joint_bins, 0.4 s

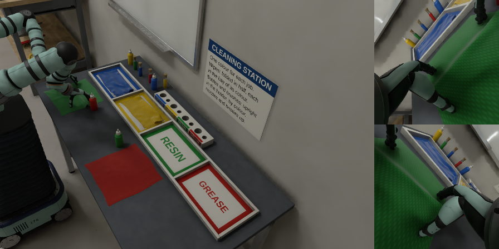R joints 123 39 -130 130 -162 72 -60, 441 -96 12, 0 0 -100, 100 -1 0, 81, tips 12 -10 103, 18 89 104, 4 89 105. L joints 97 49 -102 130 65 -94 143, 443 84 10, 0 0 -100, -100 1 0, 81, tips 13 11 103, 18 -89 104, 3 -89 105. Torso joints 170. Base. Camera 95 -1402 1066, 47 56 -68, 80 -60 7

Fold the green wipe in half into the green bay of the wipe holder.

124 126 127 126 125 128 129 255 128 128 128 128 128 128 128 128 128 125 126 127 125 125 129 128 255 128 128 128 128 128 128 128 128 128 128 128 128 128
